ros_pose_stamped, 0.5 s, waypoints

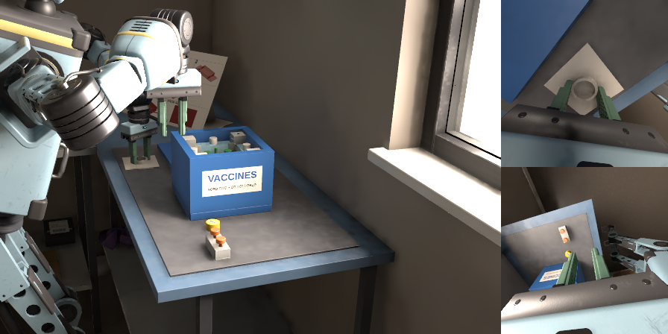R 297 -367 319, 0 0 -100, -100 3 0, 28. L 340 265 25, 0 0 -100, -85 -52 0, 45. Base. Camera 14 -1578 715, 33 87 -36, 94 -34 3
right_pose: {position: {x: 0.2971, y: -0.3671, z: 0.3187}, orientation: {x: 0.697, y: -0.717, z: 0.000, w: 0.001}}
right_gripper: {position: 0.0279}
left_pose: {position: {x: 0.3403, y: 0.2646, z: 0.0250}, orientation: {x: 0.873, y: -0.489, z: 0.001, w: 0.001}}
left_gripper: {position: 0.0450}
base: {forward: 0.0000, left: 0.0000, turn_left: 0.000}

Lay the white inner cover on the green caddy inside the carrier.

right_pose: {position: {x: 0.2971, y: -0.3670, z: 0.3187}, orientation: {x: 0.697, y: -0.717, z: 0.000, w: 0.002}}
left_pose: {position: {x: 0.3407, y: 0.2621, z: 0.0669}, orientation: {x: 0.873, y: -0.488, z: -0.002, w: 0.000}}
left_gripper: {position: 0.0348}
base: {forward: -0.0003, left: -0.0003, turn_left: 0.000}
